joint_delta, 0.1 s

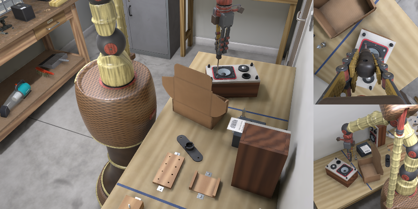R joints -30 -3 29 100 0 54 165, 453 242 273, 0 -1 -100, -71 70 0, 29. Torso joints 290. Base. Camera 692 -876 935, -35 66 -66, 91 41 -7

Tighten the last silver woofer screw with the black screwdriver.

R500503499498503503248492 B500500500
